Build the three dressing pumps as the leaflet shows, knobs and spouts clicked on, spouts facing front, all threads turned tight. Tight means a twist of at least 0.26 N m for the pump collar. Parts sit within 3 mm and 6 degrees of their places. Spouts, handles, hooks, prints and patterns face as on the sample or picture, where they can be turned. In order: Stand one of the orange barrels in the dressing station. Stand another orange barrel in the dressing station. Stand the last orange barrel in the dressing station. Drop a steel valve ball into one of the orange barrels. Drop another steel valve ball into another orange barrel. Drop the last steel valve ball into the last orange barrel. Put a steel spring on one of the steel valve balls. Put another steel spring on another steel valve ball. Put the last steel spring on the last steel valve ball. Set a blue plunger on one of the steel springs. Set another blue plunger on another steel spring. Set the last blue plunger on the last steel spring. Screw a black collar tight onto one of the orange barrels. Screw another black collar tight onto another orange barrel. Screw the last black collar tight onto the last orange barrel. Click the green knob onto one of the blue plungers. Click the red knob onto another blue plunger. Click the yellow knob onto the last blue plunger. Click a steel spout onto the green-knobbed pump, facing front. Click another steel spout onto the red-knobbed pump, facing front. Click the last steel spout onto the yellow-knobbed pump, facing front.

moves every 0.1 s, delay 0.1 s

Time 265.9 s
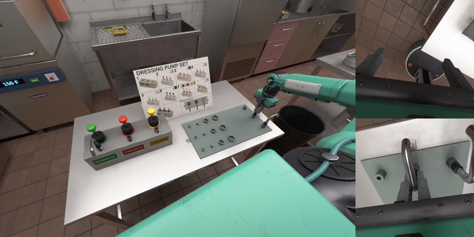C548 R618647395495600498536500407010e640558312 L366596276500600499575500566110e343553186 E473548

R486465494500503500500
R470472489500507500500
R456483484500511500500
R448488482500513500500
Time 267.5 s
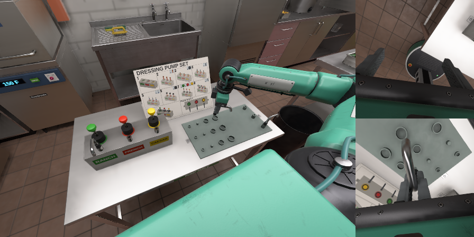C548 R543623370498600501470500405010e625566331 L366596276500600499575500566110e343554186 E473548

R449489481500514500500
R449489480500514500500e463508531
R450489481499513500500
R449489481499513500500
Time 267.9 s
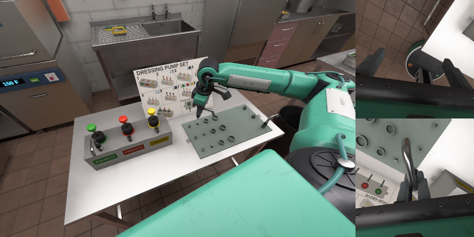C548 R521618363498600501452500412010e610569344 L367596276500600499575500566110e343553186 E473548

R449489481500514500500
R449489480500514500500
R449489480500513500500
R449490481500513500500e445500520
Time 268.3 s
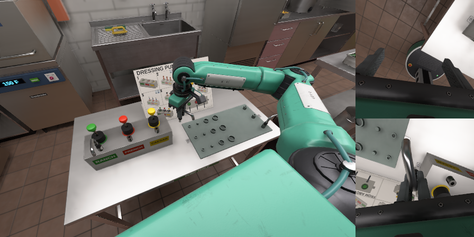C548 R499614355499600500436500423010e588572355 L367596276500600499575500566110e343553186 E473548

R449490481500514500500
R450489481500514500500
R450489480500513500500
R450489481500513501500
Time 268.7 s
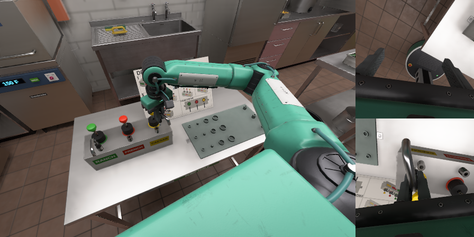C548 R477610348500600501422500438010e564571361 L367596276500600499575500566110e344553186 E473548

R450489481500513501500e446482504
R451491481500513500500e447479501
R454492482500513500500
R469503487499511500500
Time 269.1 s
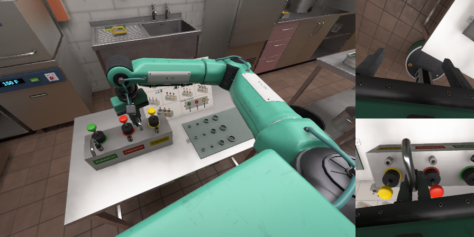C548 R456606340501600501411501454010e541566362 L367596276500600500575500566110e344553186 E473548

R484512494500508501500
R496511498500504501500
hold
hold
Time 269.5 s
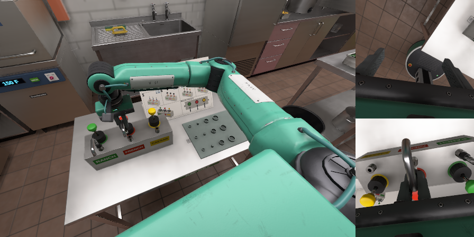C548 R449610338500600500407500463010e537567361 L367596276500600499575500566110e344553186 E473548

hold
hold
hold
R503499501
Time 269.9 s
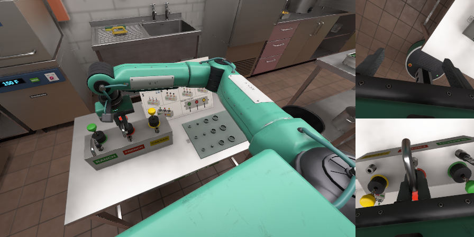C548 R449610338500600500407500463010e537568361 L367596276500600500575500566110e344553186 E473548

R504499501
hold
hold
hold
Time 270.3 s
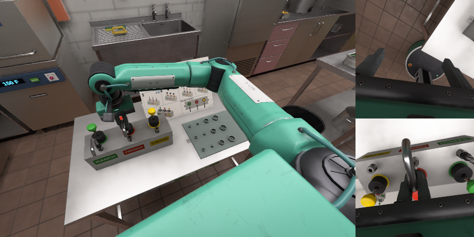C548 R449610338500600500407500463010e537568361 L367596276500600500575500566110e344553186 E473548

R501508499
R501516500499500500500
R501516500
R501511500
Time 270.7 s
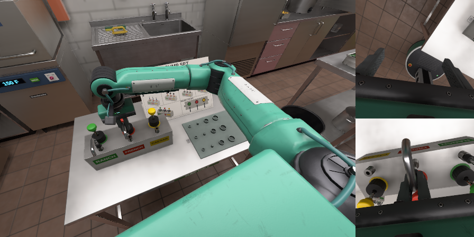C548 R449615338500600499407500463010e538570361 L367596276500600500575500566110e344553186 E473548

R502509499
R502509499
R501511500
R501513500
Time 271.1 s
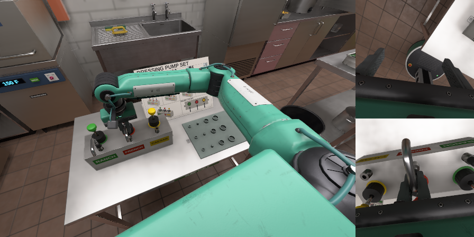C548 R449619338501600499407500463010e538573360 L367596276500600500575500566110e344553186 E473548

R501515500
R502515500
R502515500
R502519501
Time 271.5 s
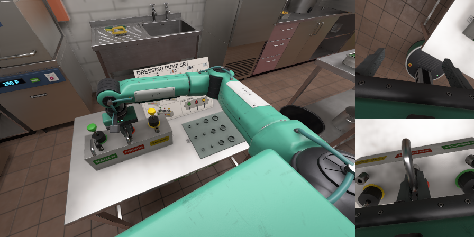C548 R449623339500600500407500463010e538575361 L367596276500600500575500566110e344554187 E473548

R502520501
hold
R502514501
R502508501
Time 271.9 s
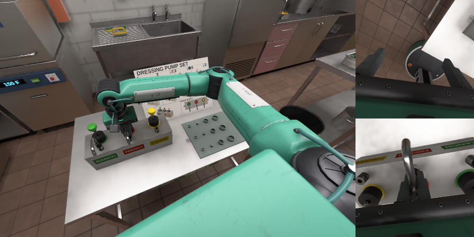C548 R448623339500600500407500463010e537575361 L366596277500600500575500566110e343554188 E473548

R502502500
R502497500
R502496500
hold
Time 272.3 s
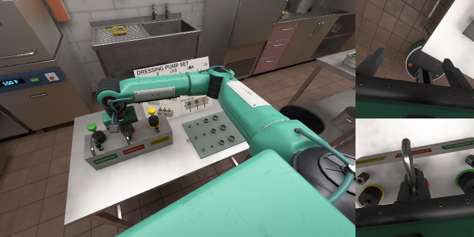C548 R449622338501600499407500463010e538574360 L367596276500600499575500566110e344553186 E473548

hold
hold
R502499499
hold
R502499499500500500500
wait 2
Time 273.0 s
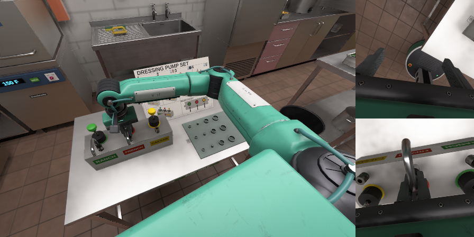C548 R449623338500600500407500463010e538574360 L367596276500600500575500566110e344553186 E473548

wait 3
R502499499500500500510
hold
hold
R501491500
R501479501
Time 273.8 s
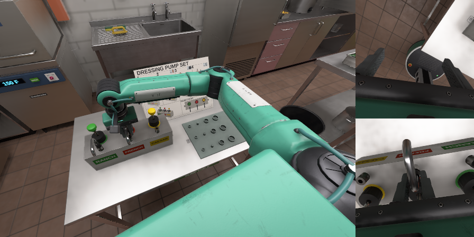C548 R449622338501600500407500463020e538574360 L367596276500600500575500566110e344553186 E473548

R504465501
R509456502499499500500
R524464505500495500500
R542484509500490500500
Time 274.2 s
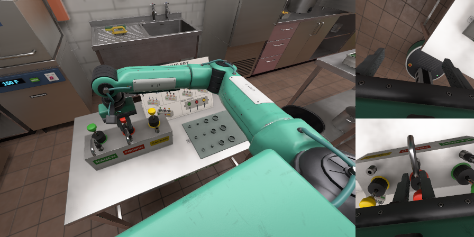C548 R452608339500600499408500461020e542566362 L367596276500600500575500566110e344553186 E473548

R554500512500486500500
R556506513500486500503
R556507513500486500500
R555507512500486500500
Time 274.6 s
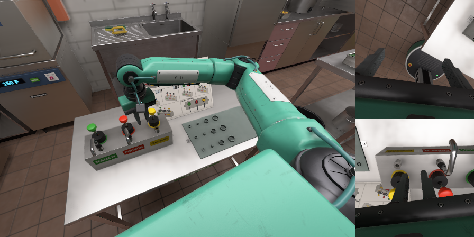C548 R473607343500600500417500445023e565567361 L367596276500600500575500566110e344553186 E473548

R555506512500487500500
R556506512500487500500
R556506512500486501500
R555506512500486501500
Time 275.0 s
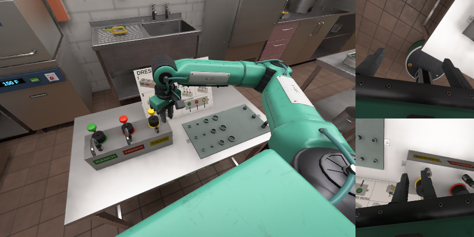C548 R496610348499600500430500429023e591568355 L367596276500600500575500566110e344553186 E473548

R555507513500487500500
R555507513500487500500
R555506512501487500500
R554506512501486500500
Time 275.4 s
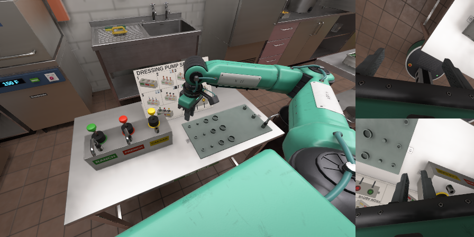C548 R519613354498600500445499417023e614566341 L367596276500600500575500566110e343553186 E473548

R555506512500486500500
R555506512500487500500
R556507512500487500500
R554507512501486501500
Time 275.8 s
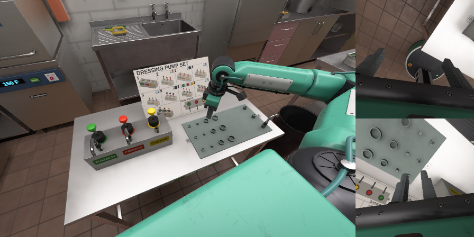C548 R542616359498600499462499407023e632561324 L366596276500600500575500566110e343554186 E473548

R555506512501486501500
R554506512501486500503
R555506512500486500500
R555506512500487500500
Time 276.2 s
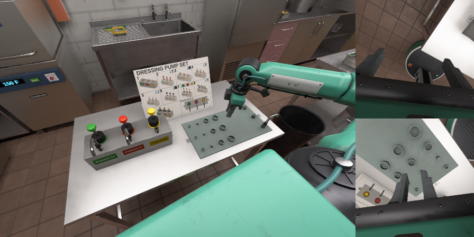C548 R565619364497600500482499402026e642555308 L366596276500600500575500566110e343554186 E473548

R556506512501487500500e513492473
R555507512501486500500
R555506512501486500500
R555506511500486500500
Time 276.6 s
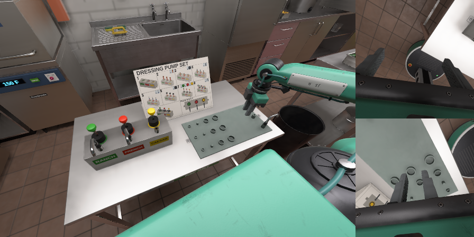C548 R588622369496600499502499400026e647551297 L366596276500600500575500566110e343554186 E473548

R555506512500486500500
R555507512501486500500
R554507511501487500500
R553507511501487500500e501501497
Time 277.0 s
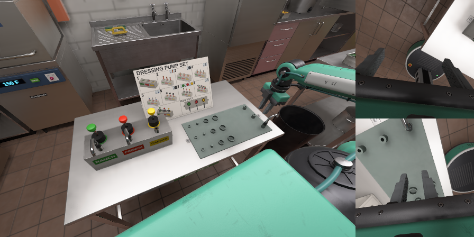C548 R609625374495600498519499402026e648549292 L366596276500600499575500566110e343554186 E473548

R541511508500488499500e500504501
R524516504500490499500
R509514501500494500500
R502506500
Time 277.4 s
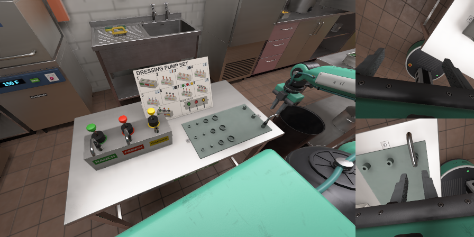C548 R626631377495600497537499407026e648550292 L366595276500600499575500566110e343554186 E473548

hold
hold
hold
hold
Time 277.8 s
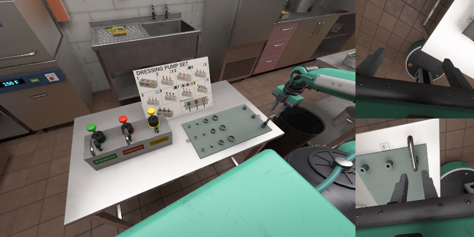C548 R627632377495600497537499407026e648550293 L366596276500600499575500566110e343554186 E473548

R498499498
hold
hold
R499499499
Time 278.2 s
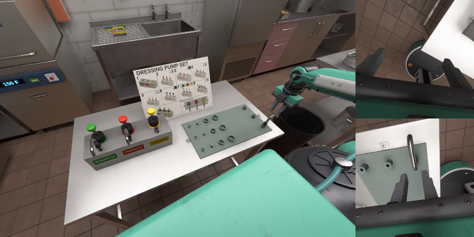C548 R626632377495600497537499407026e648550292 L366596276500600499575500566110e343554186 E473548

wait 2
R500507498501500500500
R499517498
R498525498
R498527498
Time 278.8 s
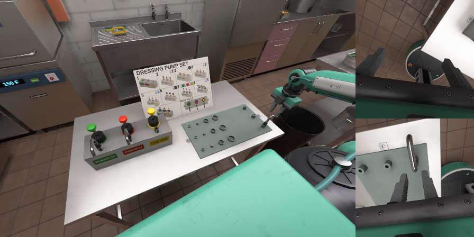C548 R626635377495600498537500407026e648550293 L366596276500600499575500566110e343554187 E473548

R498526498
R499523498
R499517499
R499511499
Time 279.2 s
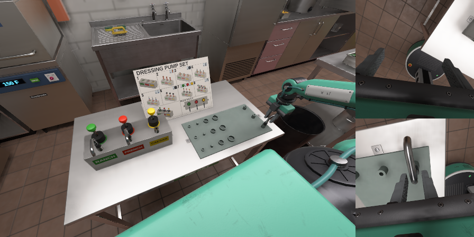C548 R625648377495600498537500407026e646551298 L366596276500600499575500566110e343554186 E473548

R500505499
R500501499
hold
R500498499500500500474
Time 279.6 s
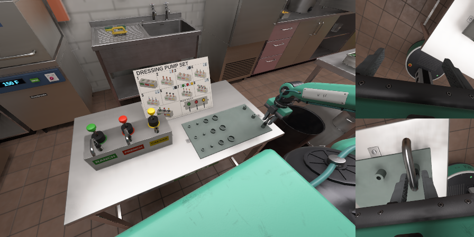C548 R625650377495600498537500407026e646552298 L366596276500600499575500566110e343554186 E473548

R500498499
hold
hold
hold
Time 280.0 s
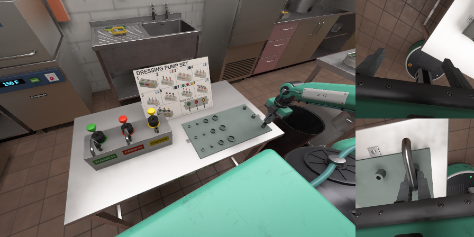C548 R625650377495600498537500407010e646552298 L366596276500600499575500566110e343554186 E473548

hold
R500489499
R500478499
R495468498501502500500
R488465497501504500500e504499489
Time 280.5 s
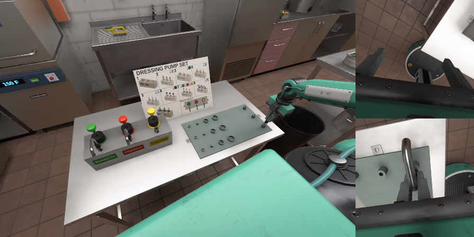C548 R624642377495600499536501407010e647550295 L366596276500600499575500566110e343553186 E473548

R472472493500508500500
R456482491499513500500
R447487489499515500500
R446488489499515500500
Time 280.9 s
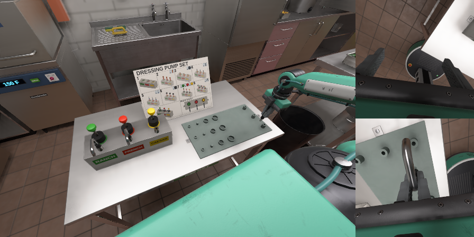C548 R608634374496600499520500402010e647550295 L366596276500600499575500566110e343554187 E473548

R448488489500515500500
R448487489500516500500
R447487489500516500500
R447488488499516500500
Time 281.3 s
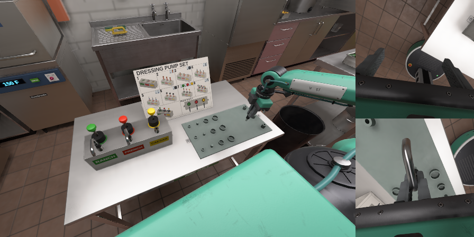C548 R586629370497600500498500400010e645552301 L366596276500600499575500566110e343554186 E473548

R448488489499515500500
R448487489500516501500
R448487489500516500500
R448487488500516500500
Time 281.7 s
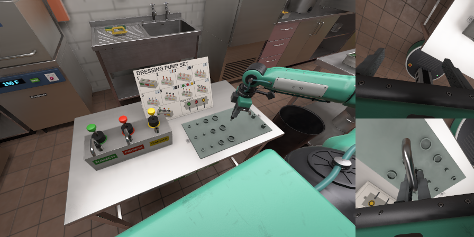C548 R564624366497600500475500403010e640557312 L366596276500600499575500566110e343554186 E473548

R447488488499515500500
R448488489499515500500e472511539
R448488489500516500500
R448487489500516500500
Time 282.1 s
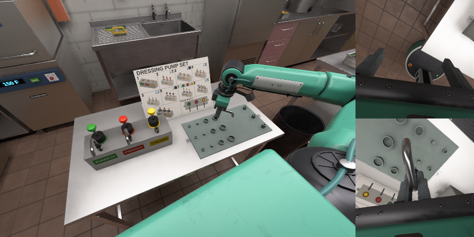C548 R542619361498600501454499411010e629562328 L366596276500600499575500566110e343554186 E473548

R448488488499515500500
R449487488499515500500
R448487488500516500500e455504536
R448488488500516500500
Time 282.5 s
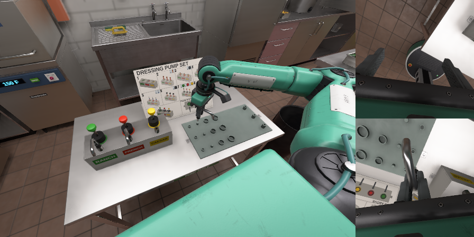C548 R520614357498600500435499424010e612565343 L367596276500600499575500566110e343554186 E473548

R449488489500516500500
R449488489500516499500
R449487488500515499500
R449488488500515500500
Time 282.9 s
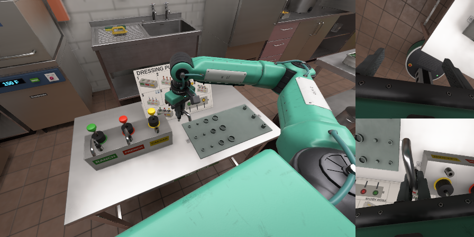C548 R498609353500600501420501441010e589566356 L367596276500600499575500566110e344553186 E473548

R449489489500516500500
R453492489499515500500e449495513
R468502492500512501500e467498507
R484511496500509501500e483506502
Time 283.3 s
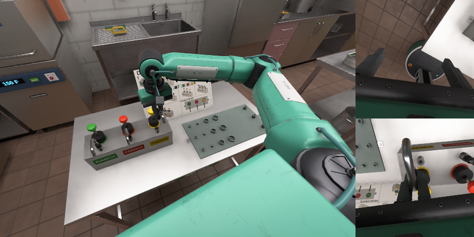C548 R479606349501600500409501459010e569564361 L367595276500600500575500566110e344553186 E473548

R496509499
R501503499
R502500499
hold
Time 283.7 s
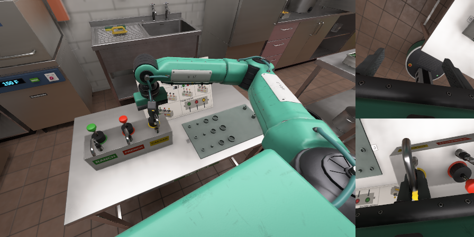C548 R477609349500600500407500463010e567567361 L367596276500600500575500566110e344553186 E473548

hold
hold
R503499500
hold
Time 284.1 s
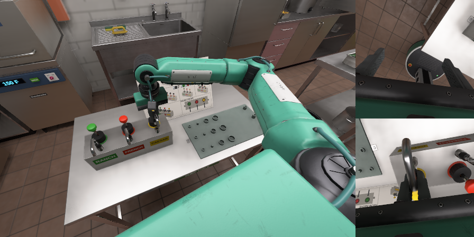C548 R477609349500600500407500462010e568567361 L367596276500600500575500566110e344553186 E473548

hold
hold
R502508500500501499500
R502516500
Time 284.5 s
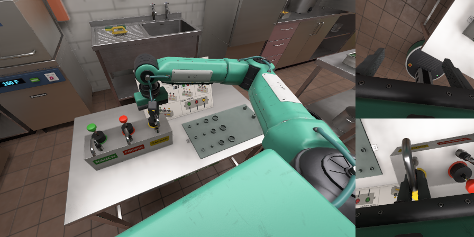C548 R478610349500600500407500463010e568567361 L367596276500600500575500566110e344553186 E473548

R501517500499500500500
R501512500
R501509500500500500500
R501509500
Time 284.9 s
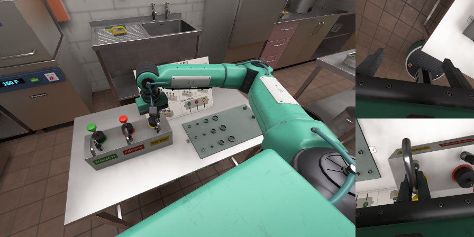C548 R478617349501600499407501463010e568570361 L367596276500600500575500566110e344553186 E473548

R501511500
R502514500
R502515500
R501515500
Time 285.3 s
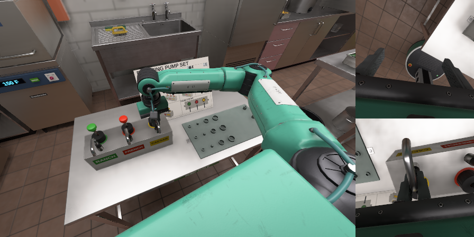C548 R478622349501600499407501463010e569573360 L367596276500600500575500566110e344553186 E473548

R501515500
R501519501
R501520501
hold
